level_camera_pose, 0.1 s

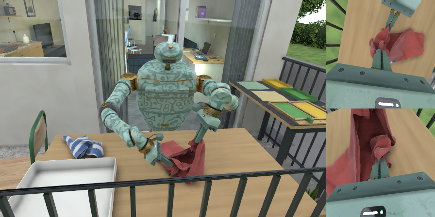R 55 596 692, 77 64 1, 3 -2 -100, 3. L 162 471 699, -35 93 -12, -20 5 98, 4. Base. Camera 1461, 2 43 90, 100 -4 0
R514649423577564501503498400003 L541618425465593488480505598004 B500500500

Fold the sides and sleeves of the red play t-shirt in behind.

R509643426573568499503496400005 L545614429463592485481509598000
